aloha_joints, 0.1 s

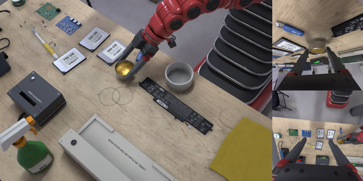R joints 77 34 -35 4 13 -37 -2, 609 -372 266, 0 0 -100, 0 100 0, 80. L joints -28 12 0 17 0 -20 -1, 701 -148 37, 59 -32 -74, 48 88 1, 62. Torso joints 833. Camera 1087 307 862, -36 -38 -85, -66 75 -6
[-0.494, 0.207, 0.000, 0.293, -0.001, -0.351, -0.010, 0.78, 1.343, 0.598, -0.617, 0.073, 0.225, -0.642, -0.036, 1.00, 0.833]

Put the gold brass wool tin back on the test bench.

[-0.494, 0.207, -0.001, 0.279, -0.001, -0.333, -0.009, 0.58, 1.343, 0.598, -0.617, 0.073, 0.225, -0.643, -0.036, 1.00, 0.833]
